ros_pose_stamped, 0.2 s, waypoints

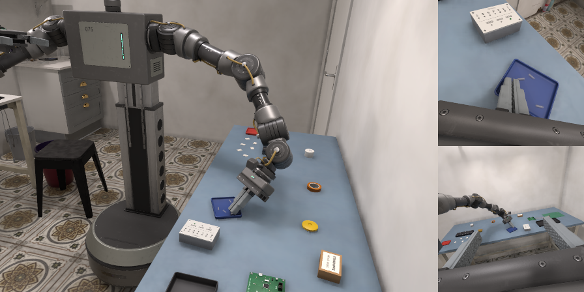R 435 -72 439, 16 98 -7, 98 -15 11, 110. L 524 626 20, 48 -52 -71, -74 -67 0, 2. Camera 1260 738 549, -89 -20 -40, -24 97 4
right_pose: {position: {x: 0.4352, y: -0.0717, z: 0.4389}, orientation: {x: -0.531, y: -0.503, z: -0.542, w: 0.414}}
right_gripper: {position: 0.1100}
left_pose: {position: {x: 0.5236, y: 0.6255, z: 0.0197}, orientation: {x: 0.844, y: -0.376, z: 0.350, w: 0.154}}
left_gripper: {position: 0.0019}

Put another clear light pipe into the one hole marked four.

right_pose: {position: {x: 0.4353, y: -0.0717, z: 0.4389}, orientation: {x: -0.531, y: -0.503, z: -0.542, w: 0.414}}
left_pose: {position: {x: 0.5235, y: 0.6257, z: 0.0193}, orientation: {x: 0.844, y: -0.376, z: 0.350, w: 0.154}}
left_gripper: {position: 0.0004}
